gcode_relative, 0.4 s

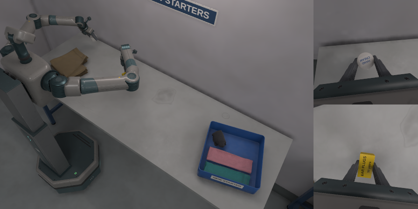R 629 -276 143, 0 1 -100, -37 -93 0, 49. L 809 283 147, 45 3 -89, 7 -100 0, 57. Base. Camera -427 -1282 1565, 52 35 -78, 58 -81 2

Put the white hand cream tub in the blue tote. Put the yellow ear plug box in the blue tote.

T1 G91 G1 X30.6 Y37.9 Z12.0 A0.0 B-0.5 C12.2 S44.0
T2 G91 G1 X-49.0 Y-43.6 Z11.3 A0.1 B-0.3 C4.0 S51.9
